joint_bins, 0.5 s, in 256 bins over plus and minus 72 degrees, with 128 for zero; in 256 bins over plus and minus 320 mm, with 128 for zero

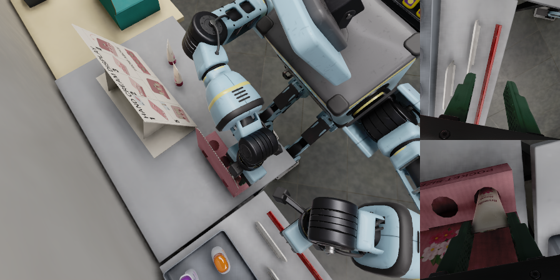R joints 141 -8 -100 82 -79 80 -93, 464 129 111, 20 0 -98, -3 100 -1, 43. L joints 160 60 -103 105 115 -106 138, 444 329 250, 0 0 -100, -100 -2 0, 36. Torso joints 364. Base. Camera 612 247 920, -16 -30 -94, -84 54 -3

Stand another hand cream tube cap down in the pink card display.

130 128 128 129 130 129 130 129 128 128 128 128 128 128 128 83 128 128 128 128
